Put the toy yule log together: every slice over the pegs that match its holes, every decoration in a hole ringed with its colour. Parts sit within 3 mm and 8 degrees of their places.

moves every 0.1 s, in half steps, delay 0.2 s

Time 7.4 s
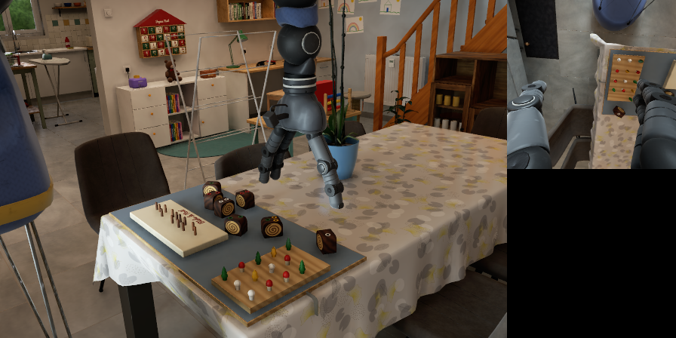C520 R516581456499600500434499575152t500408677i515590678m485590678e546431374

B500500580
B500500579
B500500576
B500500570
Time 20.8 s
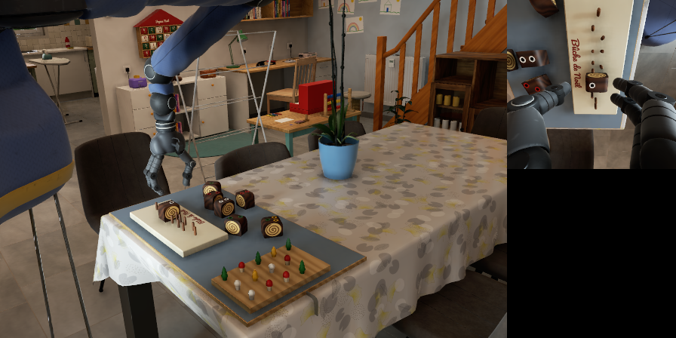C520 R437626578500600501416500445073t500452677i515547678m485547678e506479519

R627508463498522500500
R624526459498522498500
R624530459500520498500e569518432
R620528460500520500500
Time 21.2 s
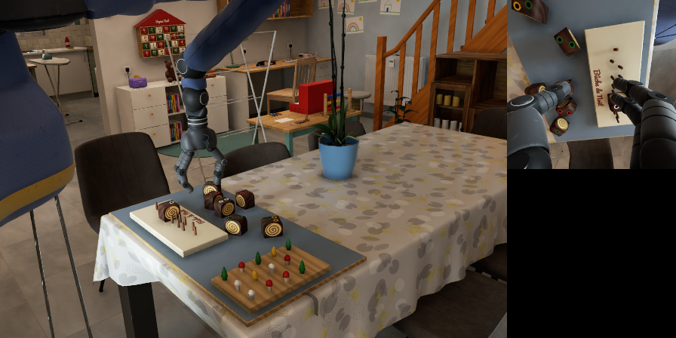C520 R463628570499600500409499458073t500451677i515547678m485547678e524480504

R622528460500520500500e574546415
R622532458500520498500
R620534460502518498500
R609530467502516498500
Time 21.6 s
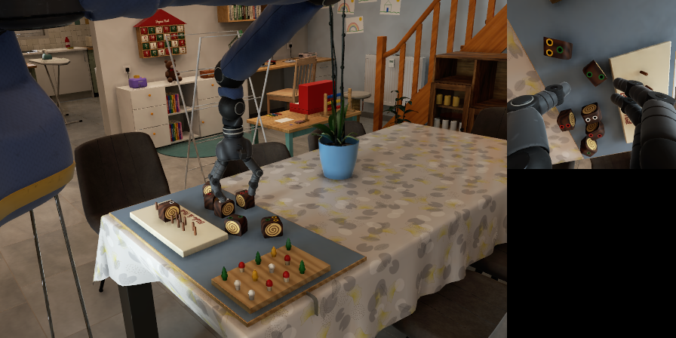C520 R489635562499600499404499472073t500451677i515547678m485547678e539487488

R580534473500512500500e525520462
R548528484500508500500e511520483
R517514494
hold
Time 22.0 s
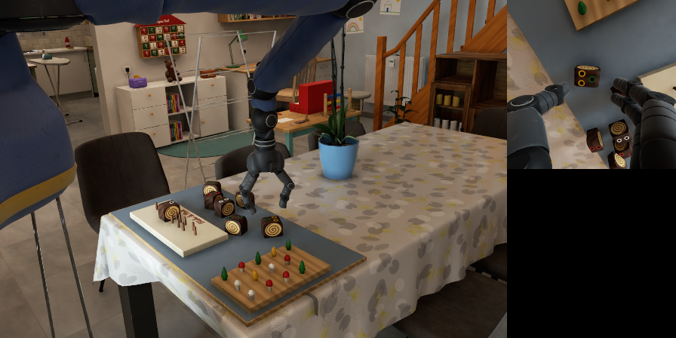C520 R507641557499600500402499481073t500451677i515547678m485547678e545490478

R498496498502500498500
hold
hold
hold
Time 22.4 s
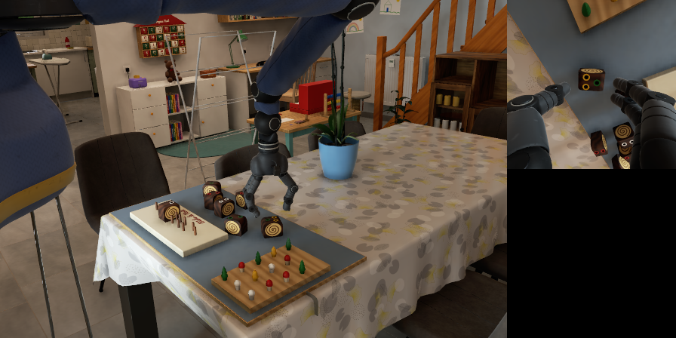C520 R508642556500600500402500481073t500451677i515547678m485547678e545491478

R498516498
R500538498
R499556496
R500558498e495566497
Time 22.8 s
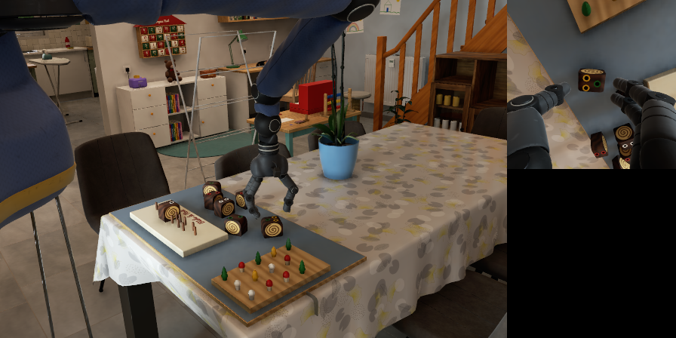C520 R508646556500600500402500481073t500451677i515547678m485547678e545494478

R498548498e495560497
R497534497e496540499
R498512498
R498502498
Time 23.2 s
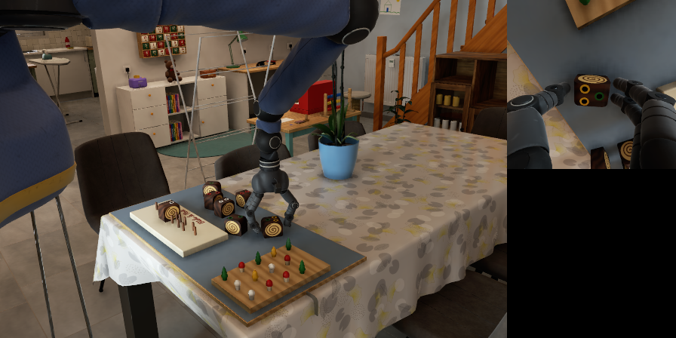C520 R508657556500600500402500481073t500451677i515547678m485547678e544504479

hold
hold
Rt500504500i500496500m500496500
Rt500505500i500495500m500495500
R498496498t500505500i500495500m500495500
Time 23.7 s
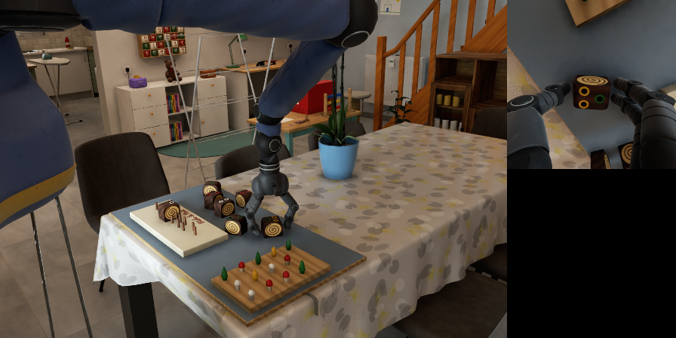C520 R508658556500600500402500481073t500451677i515547678m485547678e544504478

Rt500505500i500495500m500495500
Rt500505500i500495500m500495500
Rt500505500i500495500m500495500
Rt500505500i500495500m500495500
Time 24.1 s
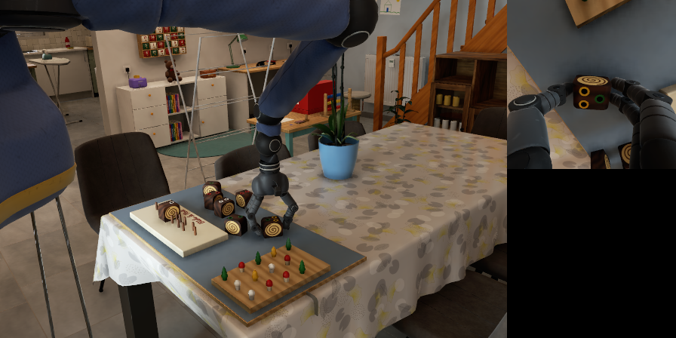C520 R508658556500600500402500481061t500458677i515541678m485541678e544504478

Rt500502500i500499500m500499500
Rt500506498i500496499m500496499
Rt500510498i500493499m500493499
Rt500510498
Rt500510498i500492499m500492499
hold
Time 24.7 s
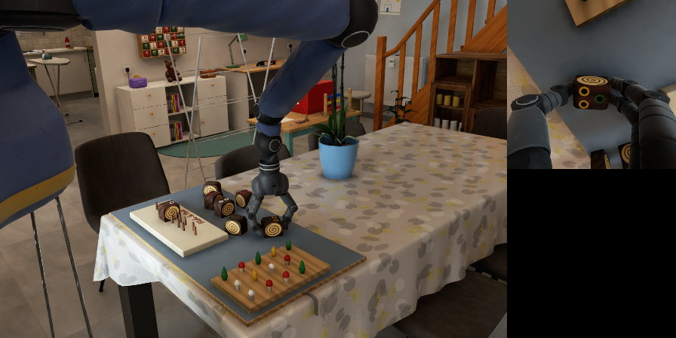C520 R508658556500600500402500481055t500461676i515539678m485539678e544504478

R498492498
R498486498
R498466498
R494442499500498500500
R477410505500492500500
R451394508500484500500e500442508
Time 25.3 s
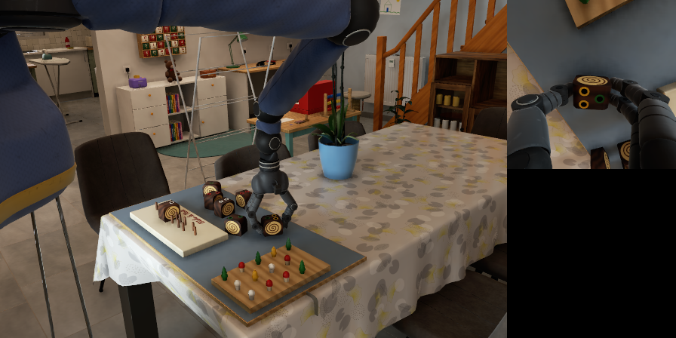C520 R508653556500600500402500481055t500461676i515539678m485538678e545501477

R418404517498480500500e481448537
R392432523498480500500e465466558
R371460529498478500500
R367478530498476498500
